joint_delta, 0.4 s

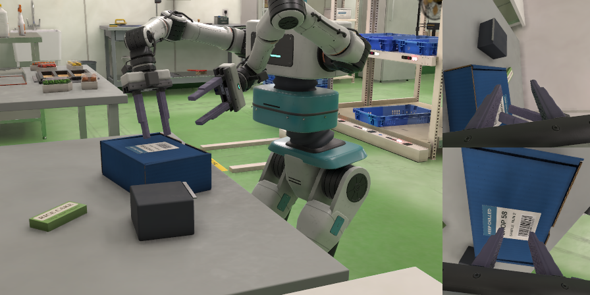R joints 104 6 -109 56 -54 70 134, 572 36 138, 0 34 -94, -100 1 0, 51. L joints 116 10 -123 132 42 -108 45, 490 115 205, 92 25 -30, 31 0 95, 60. Torso joints 296. Base. Camera 1236 1295 473, -55 -79 -26, -82 57 0

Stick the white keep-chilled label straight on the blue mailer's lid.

R565579516590515536519559 L500500500500500500500500 B500500500
